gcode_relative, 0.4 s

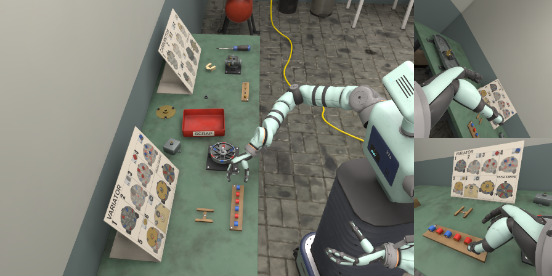R 589 -133 69, 18 73 -66, 97 -25 -1, 35, tips 13 7 105, 13 72 105, 6 37 62. L 409 316 347, 57 -81 15, -81 -53 26, 81, tips 13 10 103, 18 -89 104, 3 -89 105. Base. Camera 824 763 1290, -9 -68 -73, -99 16 -3

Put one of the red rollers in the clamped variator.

T1 G91 G1 X-1.8 Y10.3 Z-15.9 A-0.6 B-0.4 C-0.4 S35.6
